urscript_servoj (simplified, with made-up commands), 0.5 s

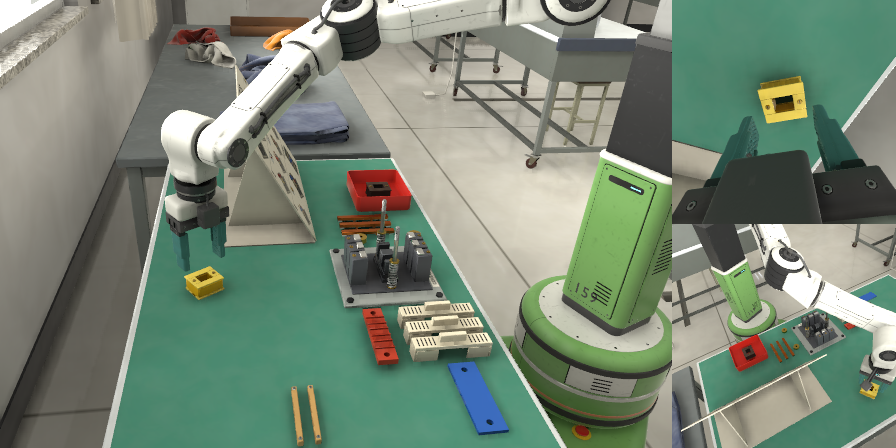R joints 39 79 -114 63 90 -64 -76, 942 -168 71, 0 -1 -100, 98 21 0, 61. Torso joints 525. Base. Camera 1196 697 639, -46 -74 -49, -86 50 4
servoj([0.6888, 1.3793, -1.9904, 1.1010, 1.5771, -1.1127, -1.3297])
rq_move(91)
set_torso([0.525])
set_base([0.000, 0.000, 0.0000])

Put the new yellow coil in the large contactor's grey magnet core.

servoj([0.6433, 1.2999, -1.9824, 0.9773, 1.5581, -1.0827, -1.3873])
